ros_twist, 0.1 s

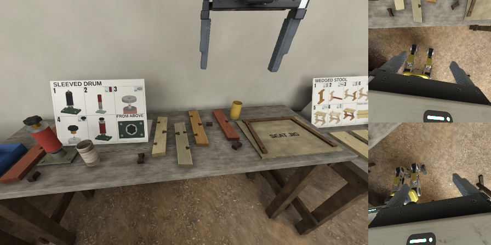R 253 -363 1215, 0 0 -100, 0 -100 0, 110. L 399 -47 1202, 0 0 -100, 0 -100 0, 110. Base. Head 8 36. Camera 125 12 1261, 80 11 -59, 14 -99 0

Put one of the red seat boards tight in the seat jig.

right_twist: {linear: {x: 0.000, y: 0.001, z: -0.003}, angular: {x: 0.00, y: 0.00, z: 0.00}}
right_gripper: {position: 0.110}
left_twist: {linear: {x: 0.000, y: 0.000, z: 0.000}, angular: {x: 0.00, y: 0.00, z: 0.00}}
left_gripper: {position: 0.110}
cmd_vel: {linear: {x: 0.267, y: 0.007}, angular: {z: 0.31}}
head: {pan: 0.00, tilt: 0.00}
